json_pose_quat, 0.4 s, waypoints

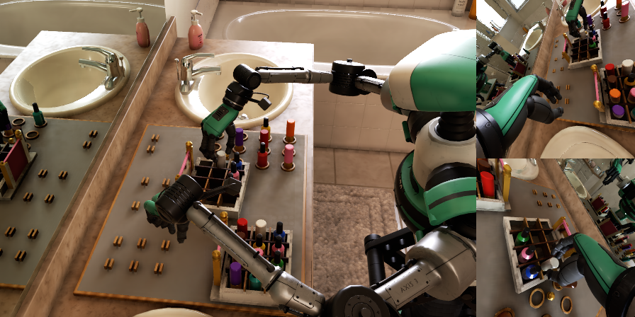R 573 -190 100, -3 2 -100, 74 68 0, 32, tips 15 23 124, 24 71 126, 6 70 125, -10 39 65, -21 38 59. L 600 197 204, 0 -1 -100, -50 87 -1, 14, tips 15 -32 124, 24 -61 125, 6 -61 126, -10 -40 66, -21 -40 59. Base. Camera 391 873 972, 10 -76 -64, -99 -12 -1
{"right": {"position": [0.573, -0.190, 0.100], "rotation": [0.017, -0.403, -0.915, -0.005], "gripper": 0.032, "thumb": [0.015, 0.023, 0.124], "index": [0.024, 0.071, 0.126], "middle": [0.006, 0.070, 0.125], "ring": [-0.010, 0.039, 0.065], "little": [-0.021, 0.038, 0.059]}, "left": {"position": [0.600, 0.197, 0.204], "rotation": [0.000, -0.258, 0.966, -0.004], "gripper": 0.014, "thumb": [0.015, -0.032, 0.124], "index": [0.024, -0.061, 0.125], "middle": [0.006, -0.061, 0.126], "ring": [-0.010, -0.040, 0.066], "little": [-0.021, -0.040, 0.059]}, "base": [0.000, 0.000, 0.000]}

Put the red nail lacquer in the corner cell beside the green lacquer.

{"right": {"position": [0.534, -0.214, 0.142], "rotation": [0.006, -0.325, -0.946, -0.010], "gripper": 0.020, "thumb": [0.015, 0.030, 0.123], "index": [0.024, 0.066, 0.125], "middle": [0.006, 0.067, 0.125], "ring": [-0.010, 0.040, 0.066], "little": [-0.021, 0.039, 0.059]}, "left": {"position": [0.600, 0.197, 0.205], "ring": [-0.010, -0.040, 0.065], "little": [-0.022, -0.040, 0.058]}}
